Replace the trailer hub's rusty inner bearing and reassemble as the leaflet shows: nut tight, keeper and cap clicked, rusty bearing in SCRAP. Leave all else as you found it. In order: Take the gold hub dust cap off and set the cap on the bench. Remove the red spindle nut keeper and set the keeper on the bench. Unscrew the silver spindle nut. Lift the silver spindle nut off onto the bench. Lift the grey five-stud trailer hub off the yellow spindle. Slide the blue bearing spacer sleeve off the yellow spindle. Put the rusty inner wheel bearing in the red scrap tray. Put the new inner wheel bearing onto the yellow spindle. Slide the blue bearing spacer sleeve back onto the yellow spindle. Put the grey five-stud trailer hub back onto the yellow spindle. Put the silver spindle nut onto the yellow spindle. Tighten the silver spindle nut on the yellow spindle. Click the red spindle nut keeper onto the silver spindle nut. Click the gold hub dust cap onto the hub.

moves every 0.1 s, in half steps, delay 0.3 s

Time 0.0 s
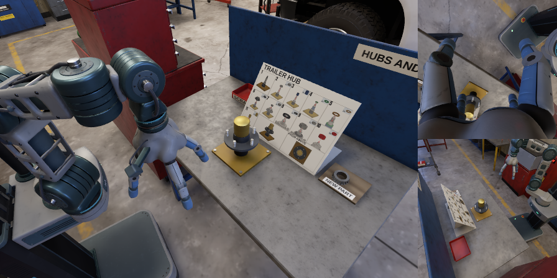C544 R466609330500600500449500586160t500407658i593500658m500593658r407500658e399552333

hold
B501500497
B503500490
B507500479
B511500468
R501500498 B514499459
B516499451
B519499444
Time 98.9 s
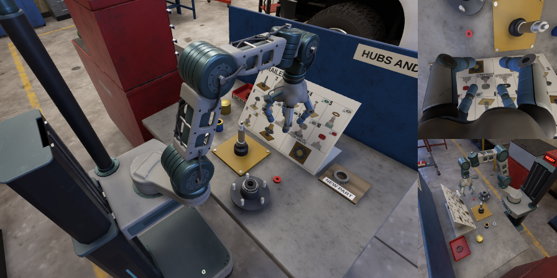C544 R554631397502600503520496598073t500454657i546500658m500546657r454500657e493557356

R592500436497504501500
R600502452497504501500
R606502468
R598506484498504499500
R579516498
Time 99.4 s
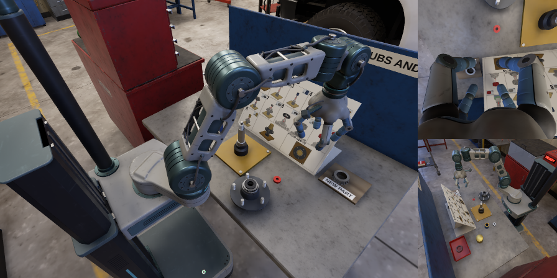C544 R576631376500600502523498597073t500454657i546500658m500546657r454500657e507563354

R566522506498502499500e559544545
R553538507500502500500e547538541
R544564510
R531584504499504497500
R519592501499504497500
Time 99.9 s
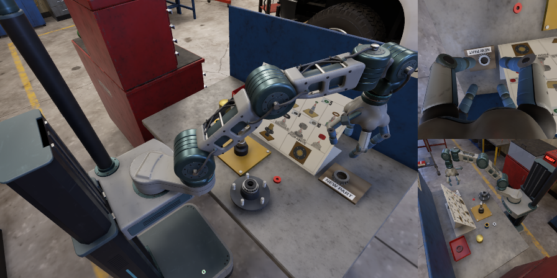C544 R598634371500600500525500597073t500454657i546500658m500546657r454500657e527576361

R507596504
R502600504500502500500
R501588503
R499568502499502497500
R499540502499502497500
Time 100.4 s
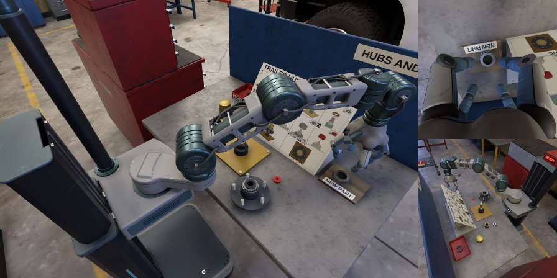C544 R605655372500600500528500596073t500454657i546500658m500546657r454500657e534584364

R500518500
hold
R500498500
hold
hold
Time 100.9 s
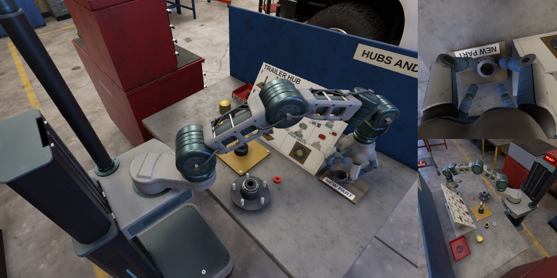C544 R605671372500600500529500596073t500454657i546500658m500546657r454500657e536587364

R500502500
R498514499
R495528497
R495534497
R494530498
